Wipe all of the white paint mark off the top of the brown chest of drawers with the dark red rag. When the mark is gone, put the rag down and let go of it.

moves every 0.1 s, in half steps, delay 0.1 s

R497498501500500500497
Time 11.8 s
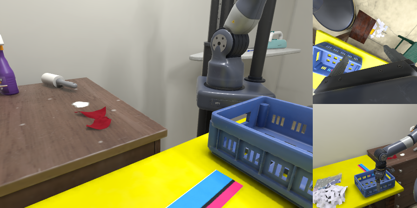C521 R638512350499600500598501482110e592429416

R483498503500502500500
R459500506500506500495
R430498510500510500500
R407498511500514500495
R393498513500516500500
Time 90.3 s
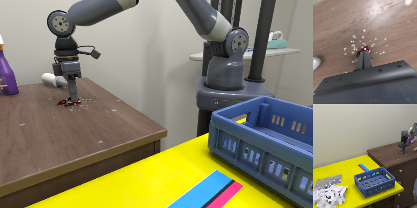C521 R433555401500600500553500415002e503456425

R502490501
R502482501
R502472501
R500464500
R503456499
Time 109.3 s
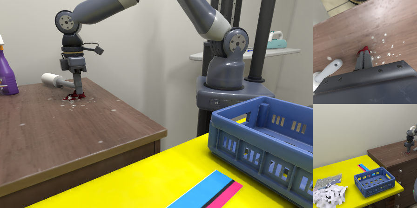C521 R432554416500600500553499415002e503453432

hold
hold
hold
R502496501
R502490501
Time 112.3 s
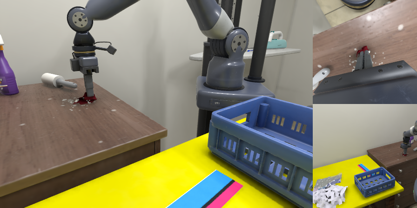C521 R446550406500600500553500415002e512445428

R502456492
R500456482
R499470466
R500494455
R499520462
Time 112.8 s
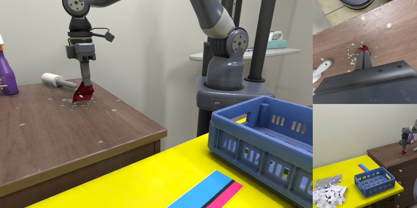C521 R445542399500600500553500415002e514444426

R500540478
R501544489
R502538496
R502530501
R502522501
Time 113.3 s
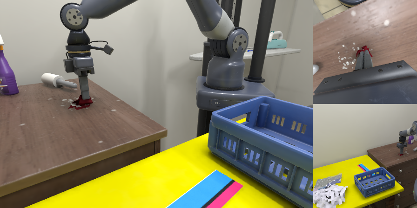C521 R445553395500600500553500415002e510448423

R502510501
hold
hold
hold
hold
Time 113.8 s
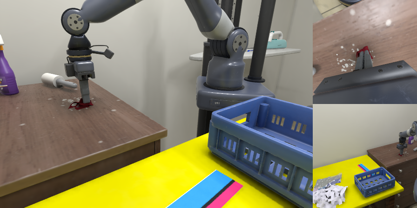C521 R445554395500600500553500415002e510449423

hold
hold
R500498500
R500490500
R502482501
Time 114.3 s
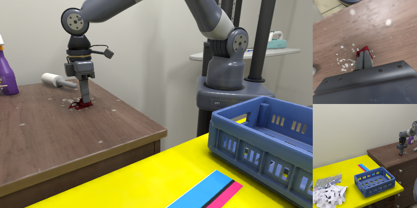C521 R445553395500600500553500415002e510449423

R502472501
R500464500
R495454497
R489454495
R476470486
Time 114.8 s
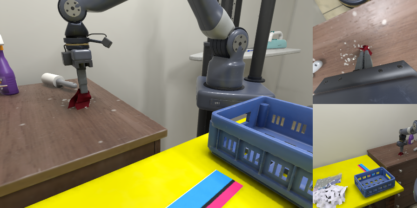C521 R444544395500600500553500415002e513446424

R465494480
R472522484
R484540492
R493544496
R500538500
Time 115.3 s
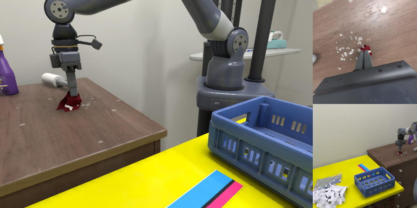C521 R438549391501600500553500415002e507453421

R502530501
R502520501
R502510501
hold
hold
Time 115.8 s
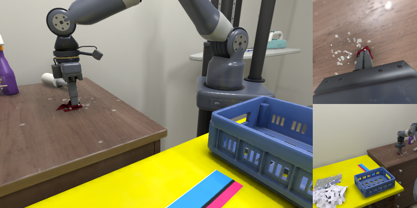C521 R438555391500600500553500415002e505455420

hold
hold
R502496501
R502492501
R502488501
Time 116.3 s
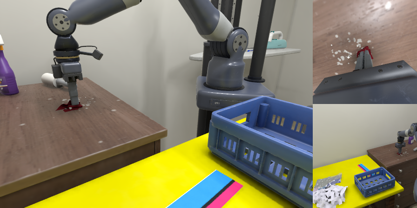C521 R438554391500600500553500415002e506455420

R500480500
R500474500
R502466501
R500460504
R496458512
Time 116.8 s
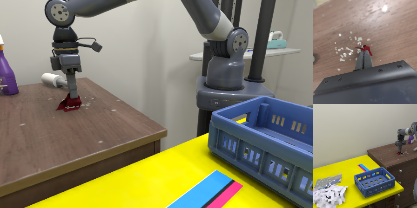C521 R438546391500600500553500415002e508452421

R495464520
R490476529
R486486536
R485492539
R486496540
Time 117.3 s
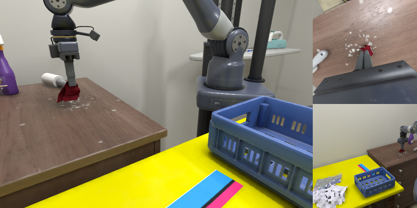C521 R435541399500600500553499415002e508450425

R486498540
R486500540
R487500534
R492498525
R495498520
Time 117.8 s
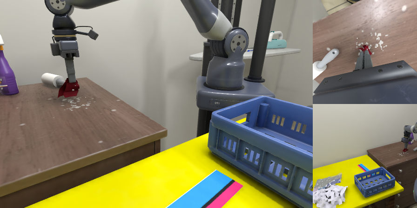C521 R431541409500600499553499415002e506451430

R497500514
R499500506
hold
hold
hold
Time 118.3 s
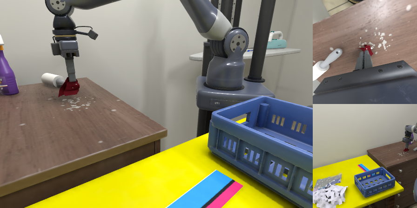C521 R430541411500600500553500415002e505451431

hold
hold
hold
hold
hold
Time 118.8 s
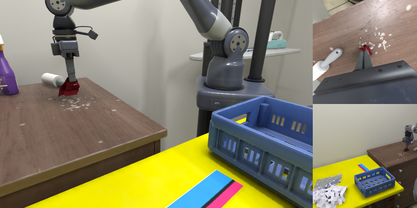C521 R430541411500600500553499415002e505451431

hold
hold
hold
hold
hold
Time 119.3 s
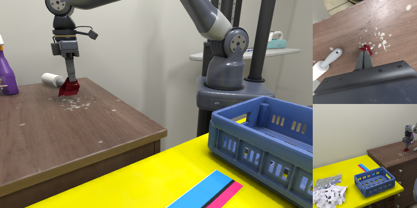C521 R430541411500600500553499415002e505451431

hold
hold
hold
hold
hold
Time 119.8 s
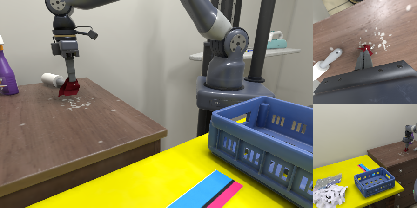C521 R430541411500600500553499415002e505451431

R507498490
R512498477
R517500466
R521502459
R522500455
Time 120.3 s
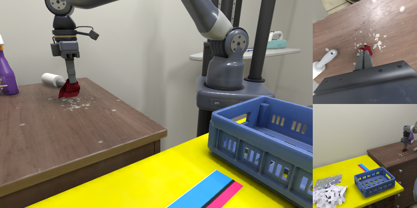C521 R433541404500600500553500415002e507450428

R521502454
R520514461
R516530468
R509540482
R504544493
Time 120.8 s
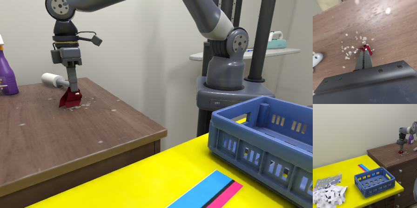C521 R437546395500600500553500415002e508451423

R503542499
R502534501
R502528501
R502520501
hold
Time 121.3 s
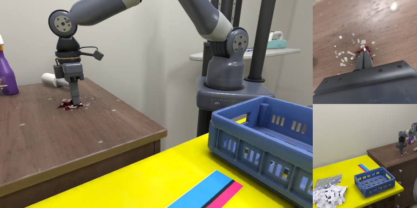C521 R438556394500600500553499415002e505455422

hold
R502500501
hold
hold
hold
